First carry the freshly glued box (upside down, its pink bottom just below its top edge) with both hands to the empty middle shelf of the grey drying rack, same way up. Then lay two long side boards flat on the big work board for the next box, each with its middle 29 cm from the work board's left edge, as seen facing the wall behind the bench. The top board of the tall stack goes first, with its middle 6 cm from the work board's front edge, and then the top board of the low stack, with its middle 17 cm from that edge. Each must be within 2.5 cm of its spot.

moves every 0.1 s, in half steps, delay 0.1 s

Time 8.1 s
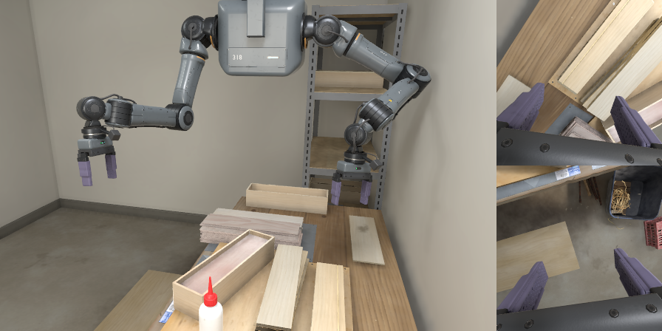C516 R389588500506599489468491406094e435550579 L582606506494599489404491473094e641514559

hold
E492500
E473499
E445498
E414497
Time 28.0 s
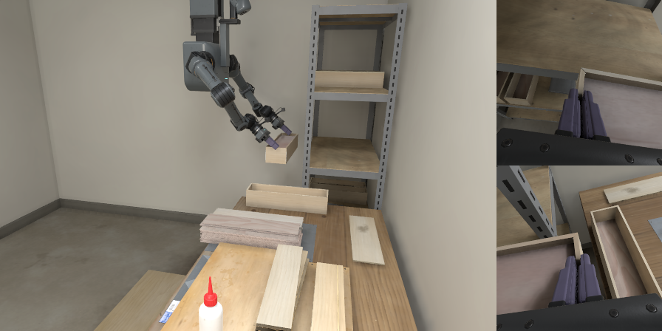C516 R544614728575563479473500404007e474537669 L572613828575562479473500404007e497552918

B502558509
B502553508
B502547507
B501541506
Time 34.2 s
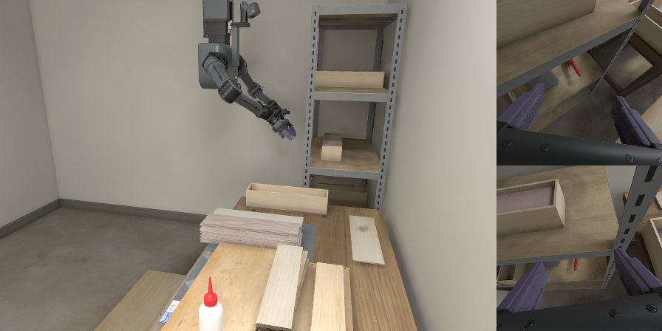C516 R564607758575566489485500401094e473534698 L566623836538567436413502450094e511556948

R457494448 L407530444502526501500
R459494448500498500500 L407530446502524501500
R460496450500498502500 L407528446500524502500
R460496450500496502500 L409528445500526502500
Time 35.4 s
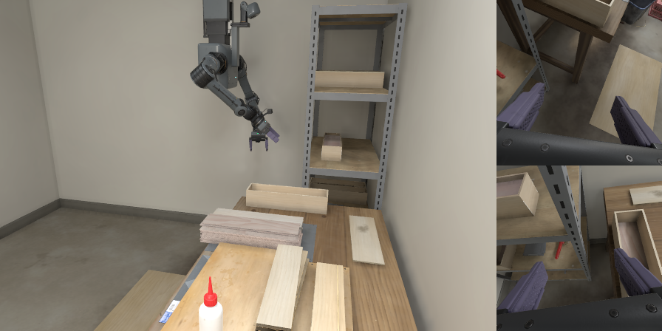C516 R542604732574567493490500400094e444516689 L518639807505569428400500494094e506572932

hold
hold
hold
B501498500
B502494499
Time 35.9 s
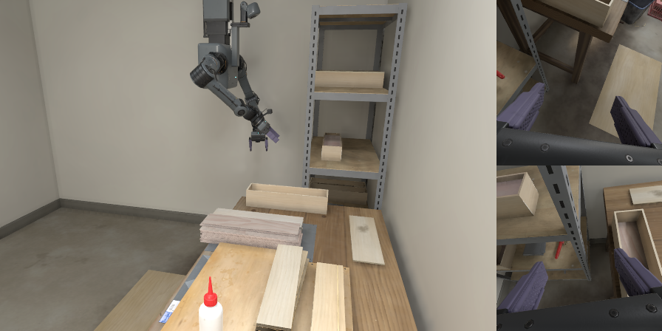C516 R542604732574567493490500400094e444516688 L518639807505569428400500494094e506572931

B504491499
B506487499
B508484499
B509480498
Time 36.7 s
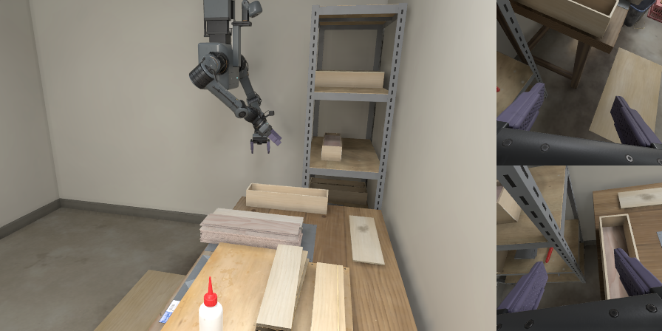C516 R545604712574567492489500401094e446516670 L521639788504569428400500495094e510572912

B517463497
B518460496
B519457496
B520455496
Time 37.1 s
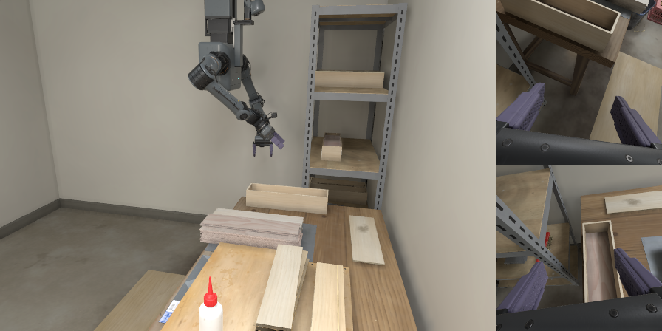C516 R547604692574567491488500401094e447516651 L524639768503569428400500496094e515572893

B522452496
B523449495
B524447495
B525445495
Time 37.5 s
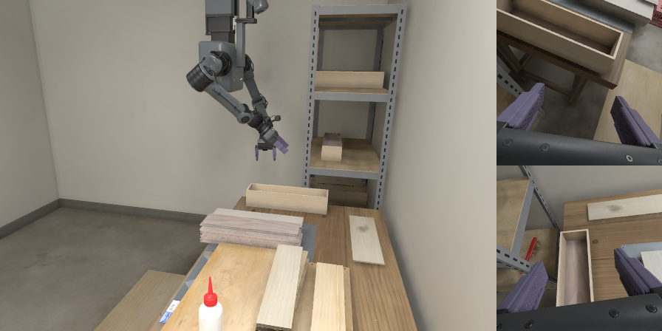C516 R549604667574567490486500401094e449516627 L528639743502569428400500497094e520572868

B525443495
B526441494
B527439494
B528437494
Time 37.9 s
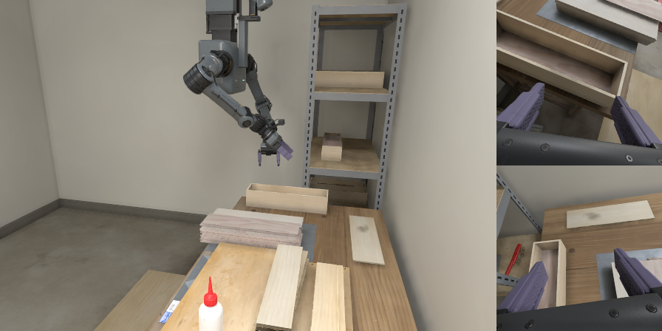C516 R552604637573567489485500401094e451516599 L532639714501569428400500499094e526572838

B529436494
B529435494
B530434494
B530433494
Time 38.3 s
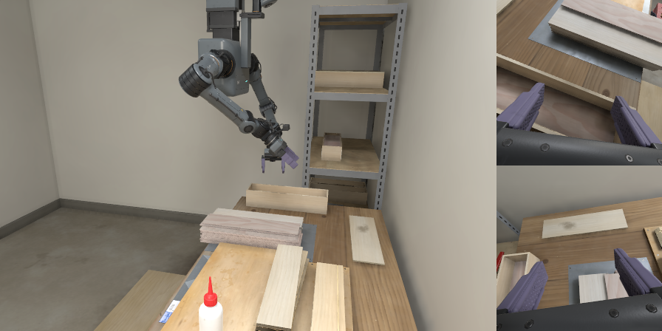C516 R554604604573567487483500401094e453516568 L535639681499569428400500501094e532572806

B530433494
B530433494
B530432494
B530432493
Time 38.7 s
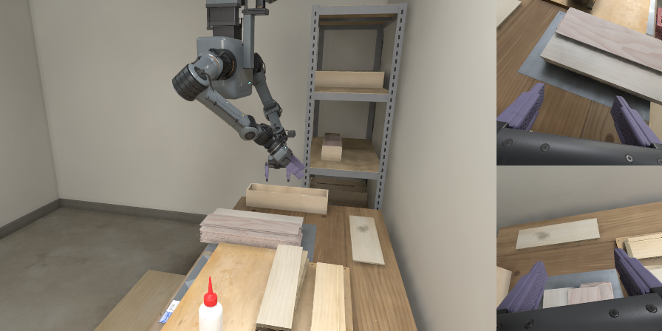C516 R556604569573567486481500402094e453516535 L538639647498569428400500503094e537572772

B530433493
R500500500 B530433494
B530434494
B529435494
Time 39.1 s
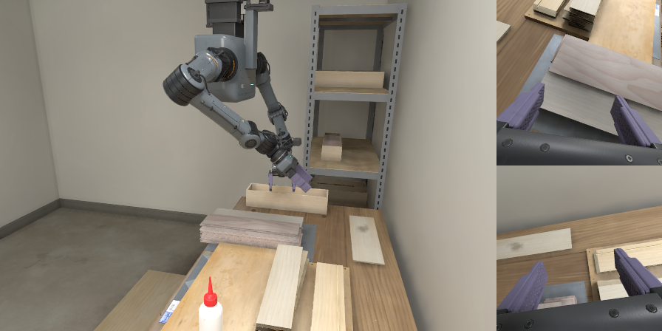C516 R556604535573567485479500402094e454516503 L541639613497569428400500505094e542572738

B529436494
B528437494
B528438494
B527440495
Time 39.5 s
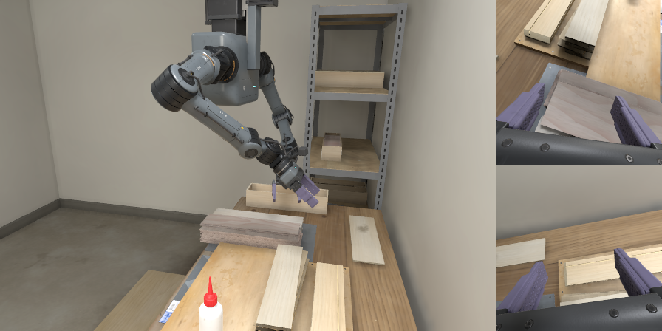C516 R556604503572567483477500403094e453516473 L542639581495569428400500507094e546572706

B526442495
B525444495
B524446495
B523449495
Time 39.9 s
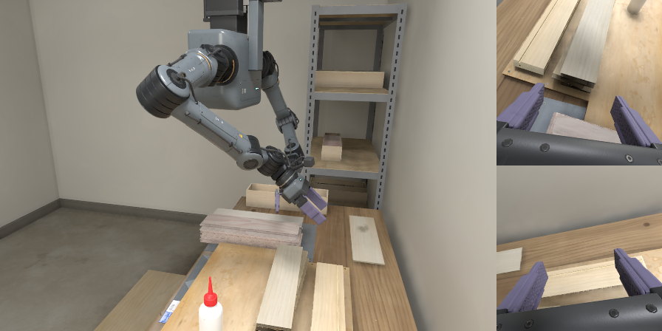C516 R556604474572567482476500403094e452516446 L543639552494569428400500508094e549572677

B522451495
B521453496
B520456496
B518460496
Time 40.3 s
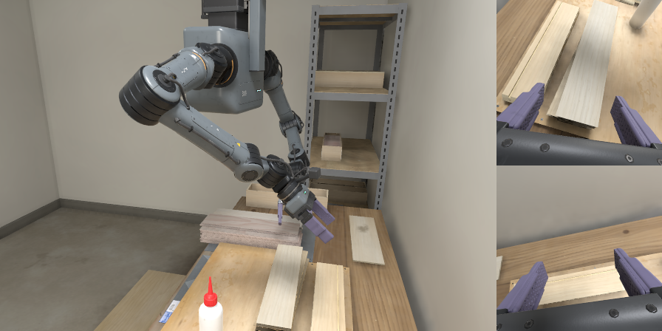C516 R556604450572567481474500403094e451516423 L544639528493569428400500510094e551572653

B517463496
B516466497
B514468497
B512472497
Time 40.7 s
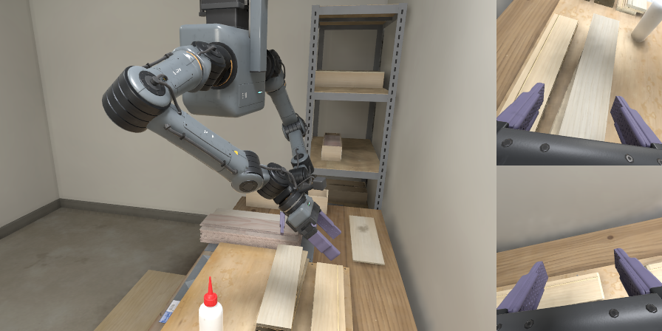C516 R555604432572567480473500404094e450516407 L544639511493569428401500511094e553572636

B511475498
B510479498
B508483498
B506486499
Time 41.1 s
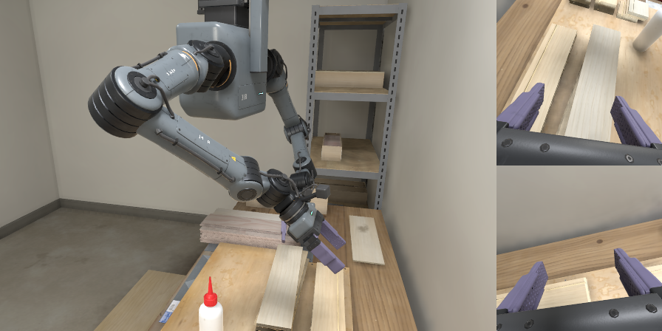C516 R554604421572567480473500404094e450516396 L544639500492569428401500511094e554572624

B505490500
B503494499
L501500502 B501497499
hold
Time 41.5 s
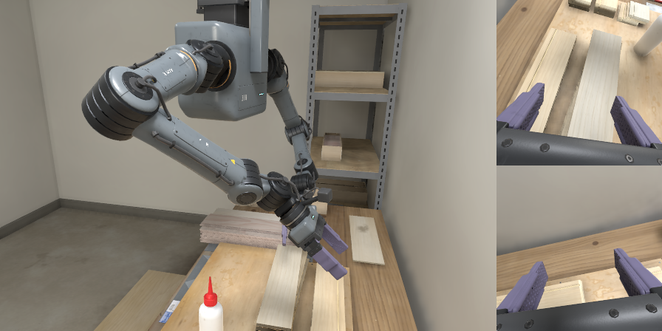C516 R554604418571567480473500404094e449516393 L544639496492569428401500512094e554572621

hold
hold
hold
hold
L495508498500502500500
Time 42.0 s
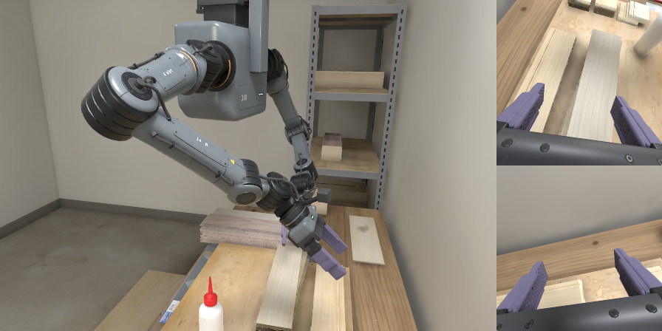C516 R554604418571567480473500404094e449516393 L544639496492569428401500511094e554572621

L488518497499504503500
L475532493498506505500
L466542491499508507500
L463548490499508507500
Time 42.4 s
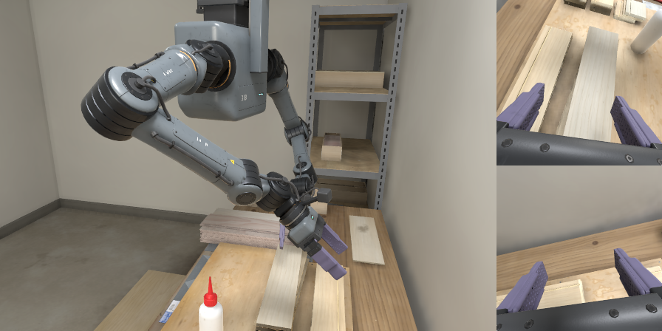C516 R554604418571567480473500404094e449516393 L540644495487568428401498515094e552574618

L464548492499508507500
L472536495498506505500
L483522496499504503500
hold
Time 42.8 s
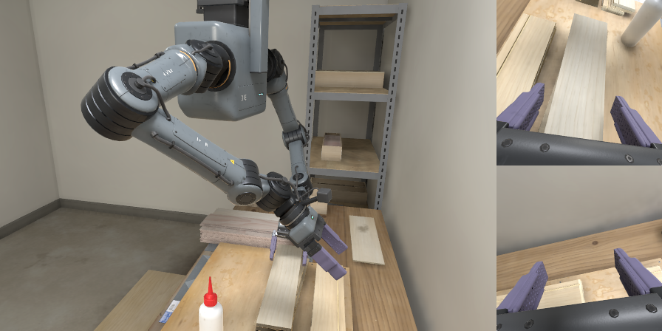C516 R554604418571567480472500404094e449516393 L533653494481567428402493520094e550577613

hold
L500500500
hold
L498502496
L497510484
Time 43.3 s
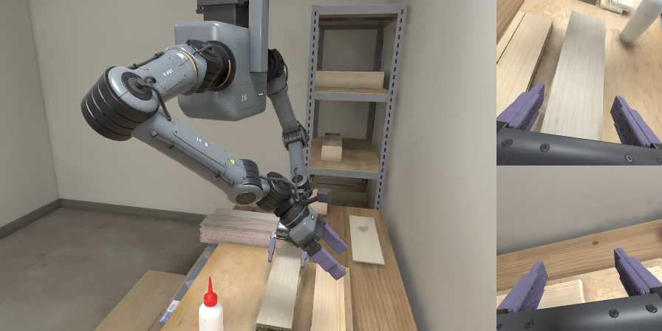C516 R554604418571567480473500404094e449516393 L532654494480567428402493521094e550577613

L496520471
L494522466
L494522470
L497518482
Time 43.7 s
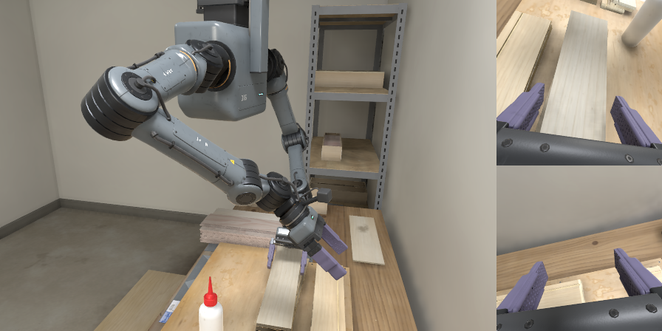C516 R554604418571567480472500404094e449516393 L531658487480567428402493521094e549580605

L497512493
L496506500
L494504501
L496506500499500494500
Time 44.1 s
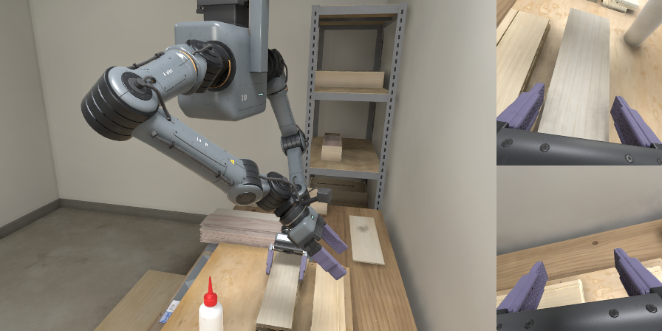C516 R554604418571567480473500404094e449516393 L530660486480567428402493521094e548580604

L497508499497500488500
L498506501498500490500e500500500
hold
hold
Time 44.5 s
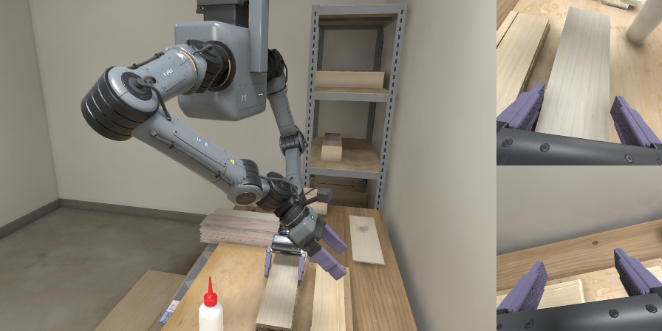C516 R554604418571567480473500404094e449516393 L530662486484567428402500521094e547580604

hold
L498500501500500500460
L500500500500500500460
L500500500500500500460
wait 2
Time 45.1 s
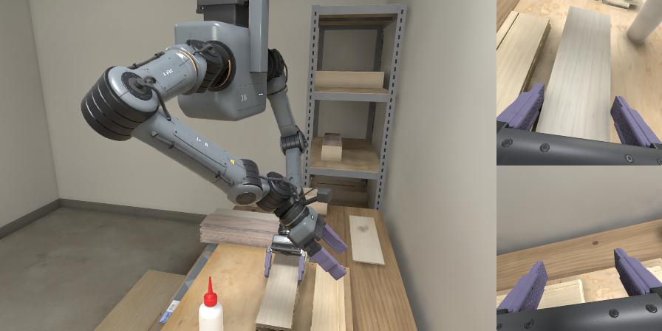C516 R554604418571567480473500404094e449516393 L530662486484567428402500521094e547580604

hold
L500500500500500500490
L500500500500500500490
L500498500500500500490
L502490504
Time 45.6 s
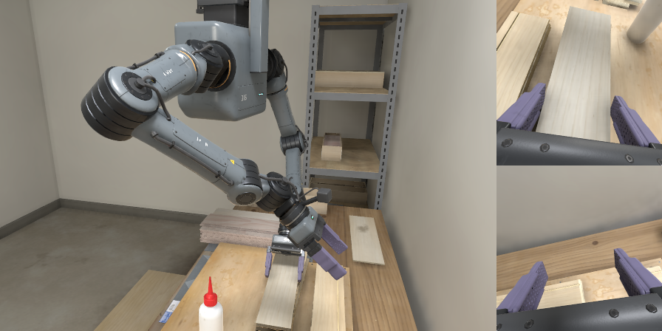C516 R554604418571567480473500404094e449516393 L530662486484567428402500521091e547580604

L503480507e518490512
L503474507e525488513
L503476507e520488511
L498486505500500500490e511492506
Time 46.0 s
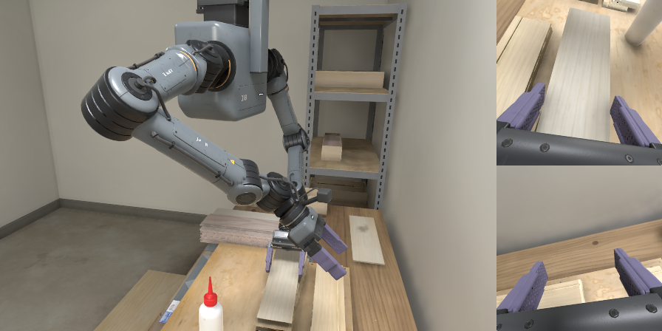C516 R554604418571567480473500404094e449516393 L530657487484567428402500521092e551578607

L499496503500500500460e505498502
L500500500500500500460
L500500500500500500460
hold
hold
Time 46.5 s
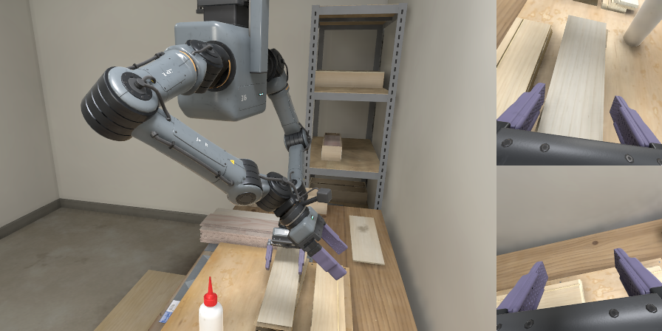C516 R554604418571567480473500404094e449516393 L530656488485567428402500521091e552578607

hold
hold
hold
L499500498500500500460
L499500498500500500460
